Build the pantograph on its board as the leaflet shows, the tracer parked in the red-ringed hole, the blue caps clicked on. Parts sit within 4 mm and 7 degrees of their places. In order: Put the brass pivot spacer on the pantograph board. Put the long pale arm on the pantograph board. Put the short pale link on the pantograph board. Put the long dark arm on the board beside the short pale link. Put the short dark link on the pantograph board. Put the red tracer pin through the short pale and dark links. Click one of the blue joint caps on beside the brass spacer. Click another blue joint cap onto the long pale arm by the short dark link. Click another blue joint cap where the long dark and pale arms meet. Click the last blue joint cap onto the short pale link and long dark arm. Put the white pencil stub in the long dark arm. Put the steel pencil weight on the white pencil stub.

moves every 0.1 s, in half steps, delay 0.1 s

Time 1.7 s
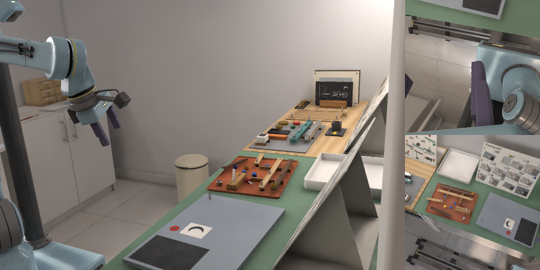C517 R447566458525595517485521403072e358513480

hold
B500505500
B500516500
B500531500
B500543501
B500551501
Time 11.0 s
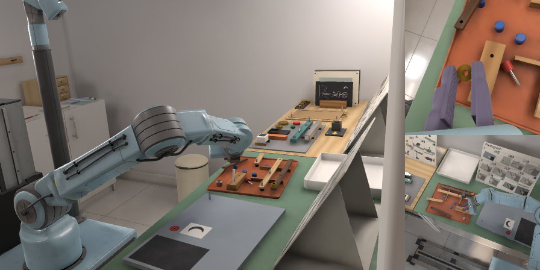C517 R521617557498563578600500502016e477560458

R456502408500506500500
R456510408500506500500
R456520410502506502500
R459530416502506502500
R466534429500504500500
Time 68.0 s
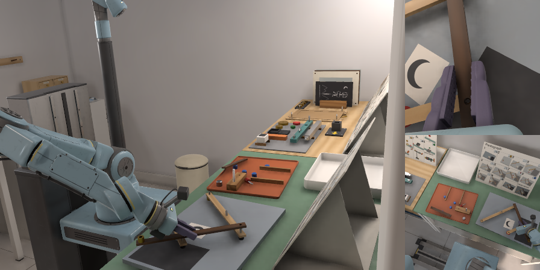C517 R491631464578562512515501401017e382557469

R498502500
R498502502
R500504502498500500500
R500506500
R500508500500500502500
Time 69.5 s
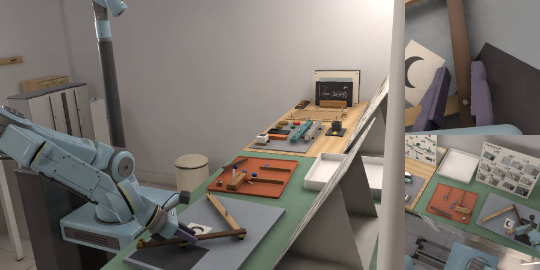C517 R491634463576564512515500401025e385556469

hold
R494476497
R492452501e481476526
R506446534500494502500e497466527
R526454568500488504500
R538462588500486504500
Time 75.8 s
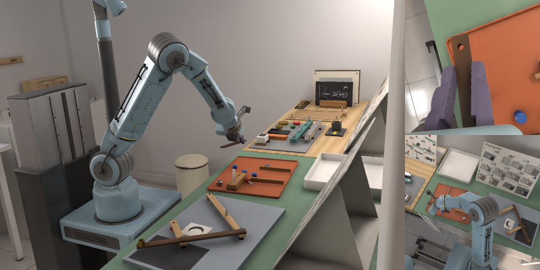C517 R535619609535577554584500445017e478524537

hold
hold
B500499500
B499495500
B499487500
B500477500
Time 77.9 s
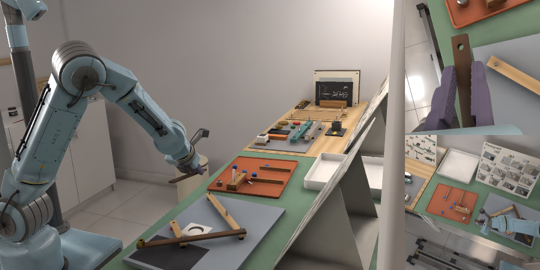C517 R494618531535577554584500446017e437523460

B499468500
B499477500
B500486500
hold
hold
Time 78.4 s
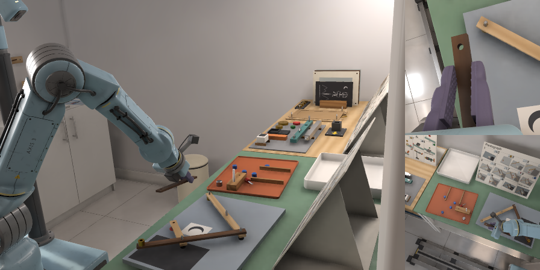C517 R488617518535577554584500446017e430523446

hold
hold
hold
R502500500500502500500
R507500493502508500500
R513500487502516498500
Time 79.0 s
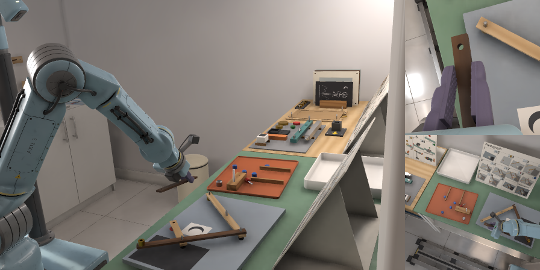C517 R488618519535577554584500445017e430523447

R520502478504526496500
R523504475504532496500
R525506471506536495500
R523508473506536495500
R523508473504536496500
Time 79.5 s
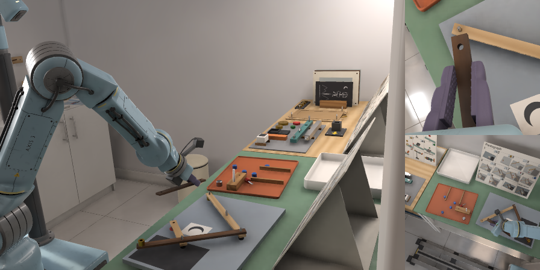C517 R493618513550573546568500426017e428522449

R521508476503536494500
R521508474503536494500
R523510471503536494500
R521512474503536494500
R521512474501536494500
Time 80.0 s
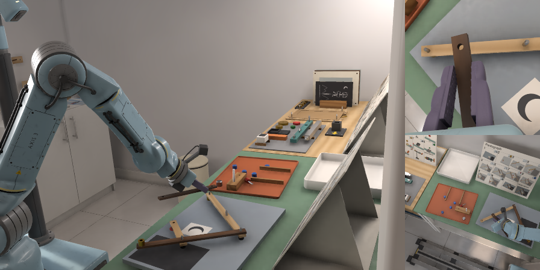C517 R499621506566569529540501408017e429522454

R519512476502530496500
R516510480502524496500
R512508485500516498500
R507506491500508498500
R504502498500504498500
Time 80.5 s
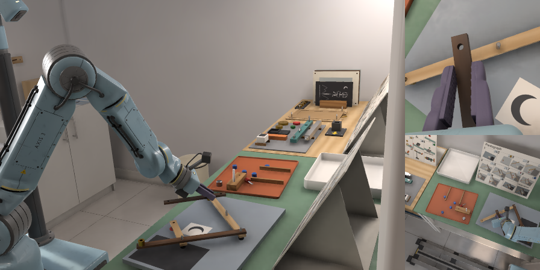C517 R504624500574566512515501401017e432524459

hold
R500500500
hold
hold
hold
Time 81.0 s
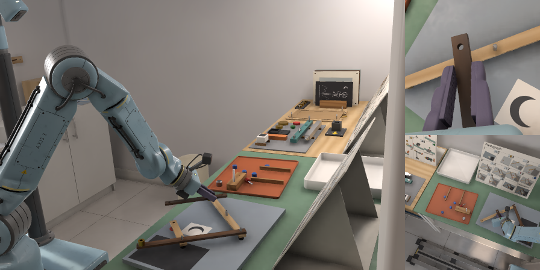C517 R505624499575565510513501401017e433524459

R504506481500500502500
R508510465
R510514459
R508516463500498502500
R503516475
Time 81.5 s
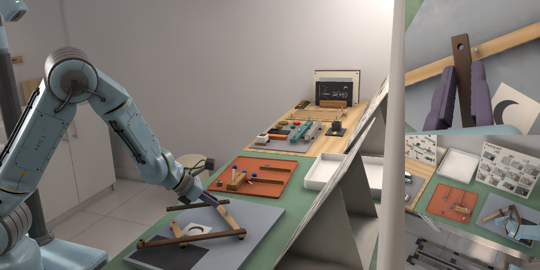C517 R506626493574566511513501401017e434525455

R501514490
R500510498
R502506500
R500502500
hold
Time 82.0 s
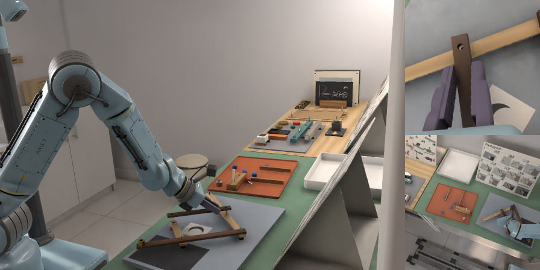C517 R507629490574567511514501401017e437527452

hold
hold
R500504500
R502506500498500498500
R502508500
R500508500
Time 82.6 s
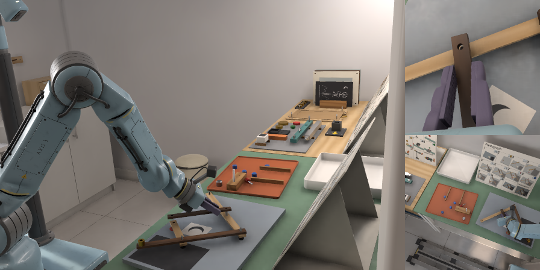C517 R507630490574566511514500401017e437528452

R500510500
R500512500e509506505
R500514498
R500514498
hold
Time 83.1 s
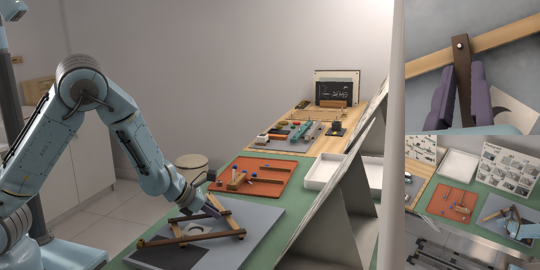C517 R507633490574566511514500401017e440529453

hold
hold
R500500500500500500510
R500500500500500500508
hold
R500500500
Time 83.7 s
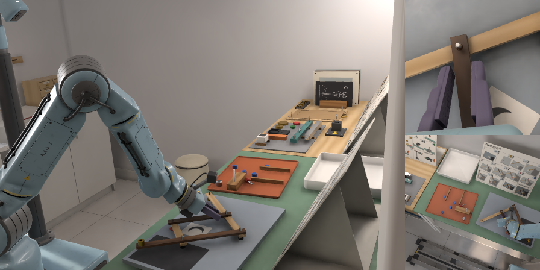C517 R507634490574566511514500401026e441530453

hold
hold
R496482498
R491462495
R489444495
R492440499
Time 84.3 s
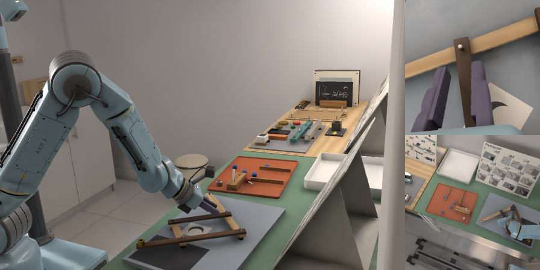C517 R506628489574566511514500401025e437527453

R496448500
R498466500
R500484500
R500494500
hold
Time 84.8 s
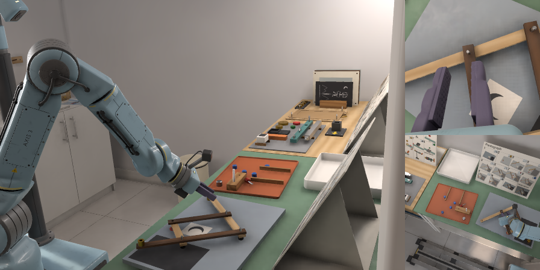C517 R505619489574566511514500401025e426520454

hold
B500501500
B500507500
B500517500
B501529500
B501540500
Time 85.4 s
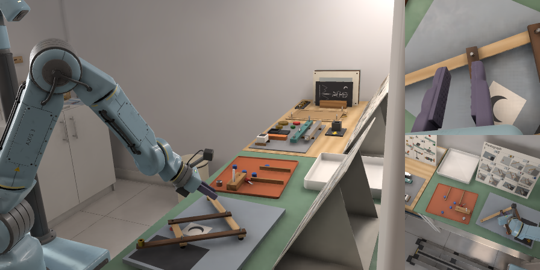C517 R506619492574566511514500401025e427520457

B501549500
B501555500
B501559500
B502562500
B501562501
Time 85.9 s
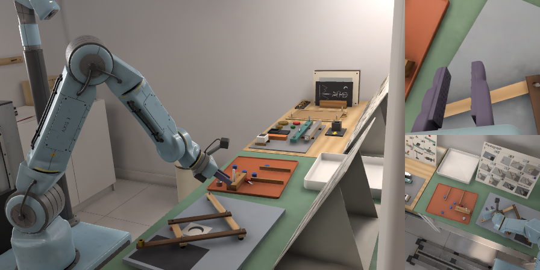C517 R518619516574566511514500401025e440520481

B501559501
B502553500
B501546500
B500537500
B501526500
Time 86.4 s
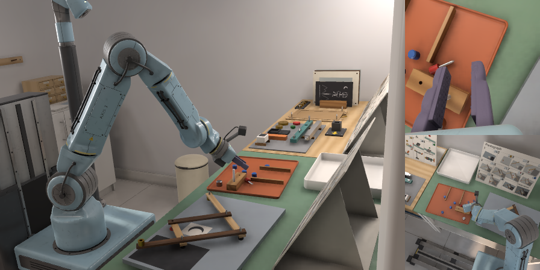C517 R533619543574566511514500401025e454520508

B501515500
hold
hold
hold
hold
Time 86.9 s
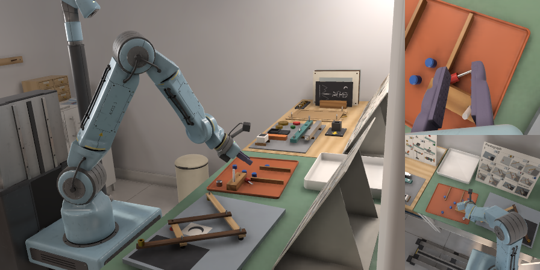C517 R536619550574566511514500401025e457520515

hold
hold
R500502502498492502500
R500502504499484506500
R503504506497476508500
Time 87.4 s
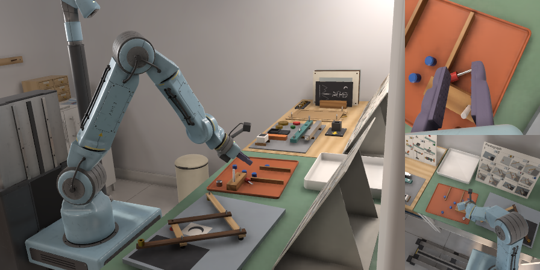C517 R536619551573567513518500402025e457520514

R503504508495470511497
R503506508495468513500
R503506506495468511500
R503506506493466511500
R501504506493466511500
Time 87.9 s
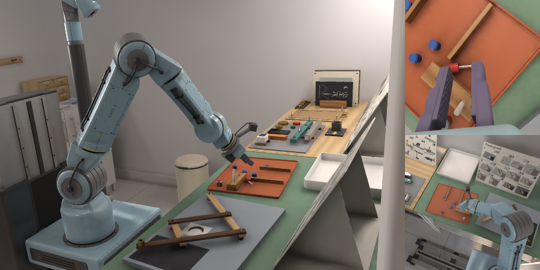C517 R537620552560575529545499411022e459521509

R501504506493466511500
R500506504491466511496
R501506506491468509500
R501504506491468509495
R500506504491466509500
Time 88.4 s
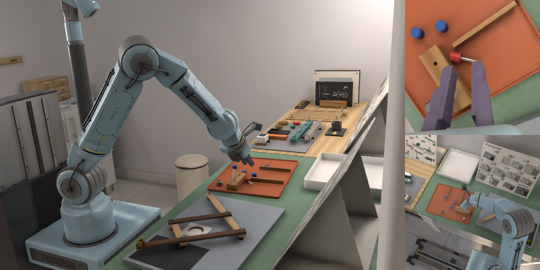C517 R537622554541582539571498430017e462523506

R500506504491466509500
R500506504489466509500
R500506504489468507500
R500506504489468505500
R500504502489466505497
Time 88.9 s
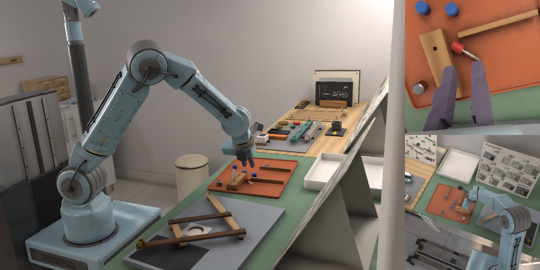C517 R537623555522589540589498455017e467527507

R502504504489466505500
R502506502488468503500e520516502
R502506502486468502500
R502506502486468502500
R502506504486466502500
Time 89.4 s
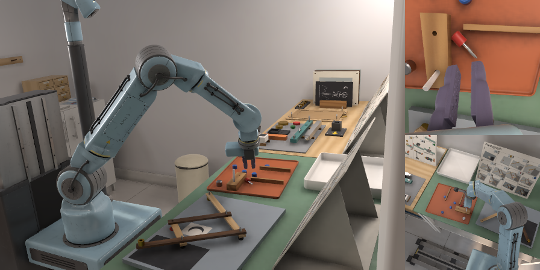C517 R537625555507594534599498486014e472530508

R502506502486466502500
R502506502488468501500
R502506502488468499500
R502508502486466500500
R502506502486468500500
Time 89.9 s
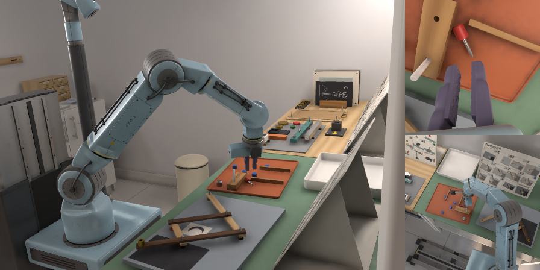C517 R538626556497597523598499518014e476534511

R504504502490474499500
R504506502492478499500
R502504500494486499500
R500502500496492498500
R500500500
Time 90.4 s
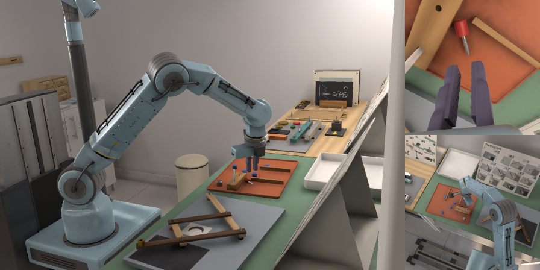C517 R539628556494599514593500538014e479536515

R502502500500498500500
hold
hold
hold
R498504500492500499500
R498508500484500498500
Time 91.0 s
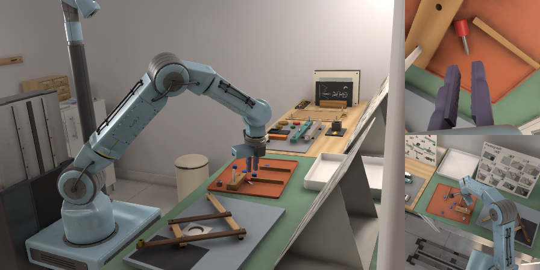C517 R539628556494599513592500539014e479536515

R498510502475500497500
R498514500470500497500
R496516502467500496500e503508550
R496516502467502496500
R496514500465502496500
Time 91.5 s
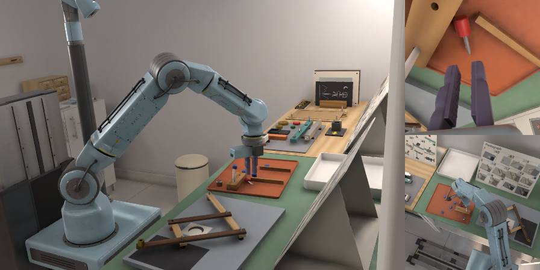C517 R538631556497599490592507539014e479537526

R498512502467500496500
R498514502473500497500
R498516500480500498500
R500516500
R500514500
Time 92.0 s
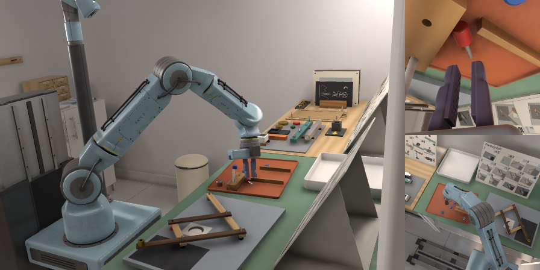C517 R538635556500593465593513535014e480541539

R500510500
R500506500
R500502500
hold
hold
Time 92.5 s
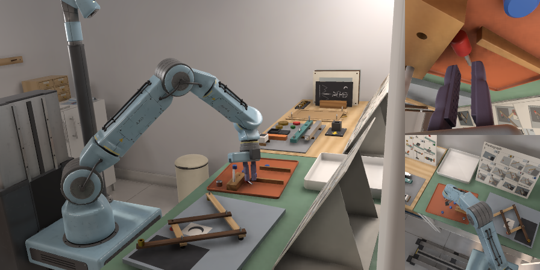C517 R538637556500593464593514535014e481542540

R498508500
R498516500
R498516498
R496510498
hold
hold
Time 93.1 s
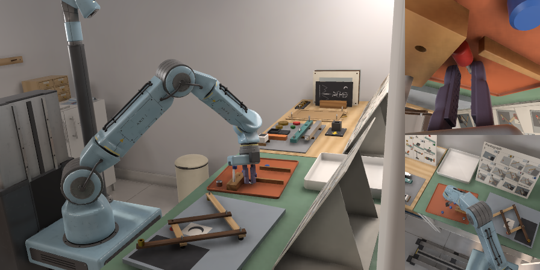C517 R537640556500593464593514535014e481543540

R500500500500500500486
hold
hold
hold
hold
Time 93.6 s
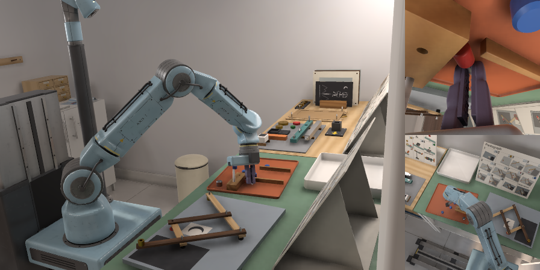C517 R537640556500593464593514535004e481543540

hold
hold
hold
R504490496500506498500
R507482491500512496500
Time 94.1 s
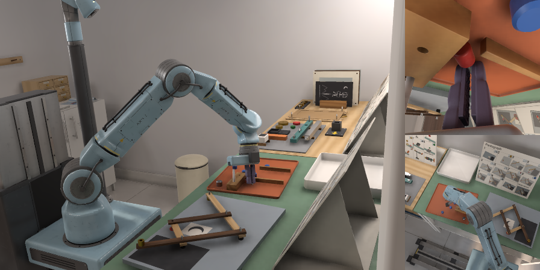C517 R537640556500593464593514535004e481543540

R511486487500518496500
R512494485502522496500
R514500482501522494500
R514500482501522494500
R514500482501522494500
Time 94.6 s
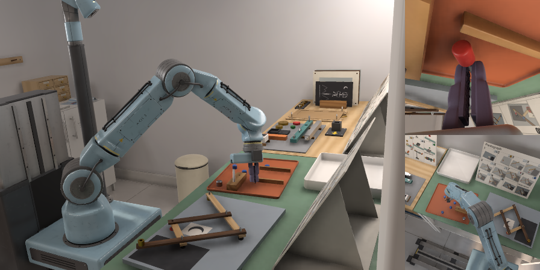C517 R540637552498593464598509520004e481542539

R514500482501522494500
R514500484501522494500
R514500484500524496500
R512500483500524496500
R512500485501522494500
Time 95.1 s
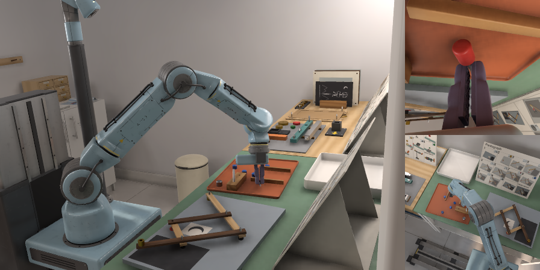C517 R543637548496594465600504498004e483544537

R513506487501518494500
R511512489502514496500
R507512491500510498500
R502510496500506498519
hold
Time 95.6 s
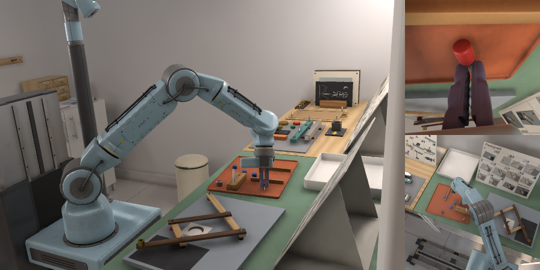C517 R546639544494594467598500482004e485546537

R500504500
hold
hold
hold
hold
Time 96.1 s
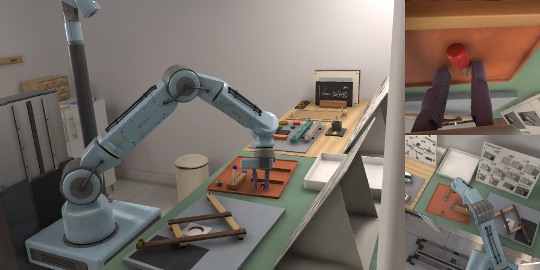C517 R546640544494594467598499481025e485546537

R507500507496502502500
R512500517492504503500
R511502525490506503500
R505502526490506501500
R500502520492504501500
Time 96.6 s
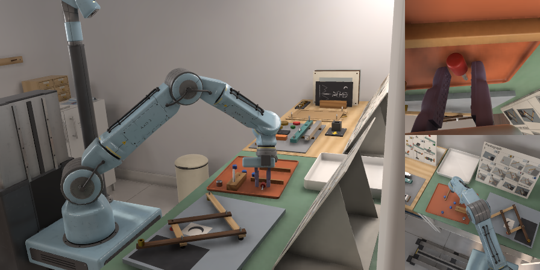C517 R548640548492592463598500479025e487550541

R496502515494504501500
hold
hold
hold
R500500500500500500484
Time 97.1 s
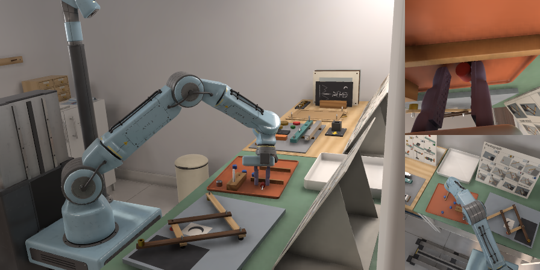C517 R548640551490591459597499476025e487552545

hold
hold
hold
hold
R500500500500500500494
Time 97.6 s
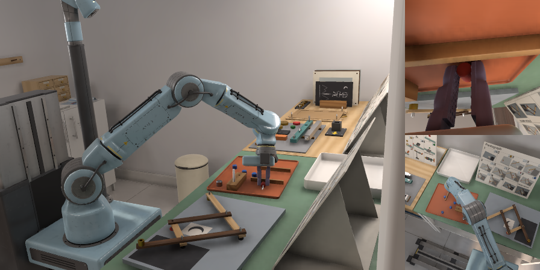C517 R548640551490591459597499476015e487552545

hold
hold
R500484500
R500466500
R500452500e489480489
R500446500
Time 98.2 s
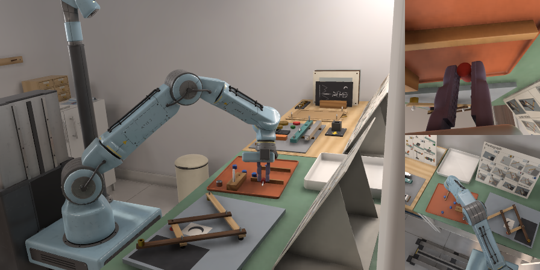C517 R548635551491591459597499476014e486551544

R500438498
R498434502
R498446500
R500464500
R500484500
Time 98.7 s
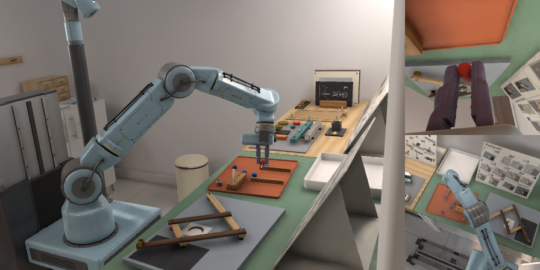C517 R548620551491591459597499476014e482544543

R500494500
hold
hold
B500499500
B500492500
B499480500
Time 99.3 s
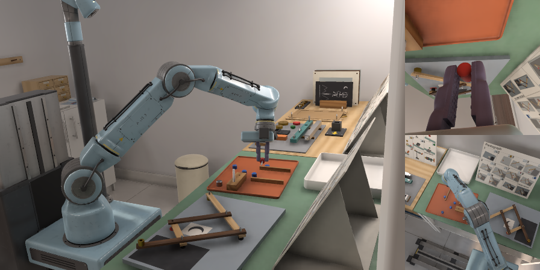C517 R548619551490591459597499476014e481544543

B499466500
B499455499
B499447499
R498500500500498500500 B499443499
B498441499
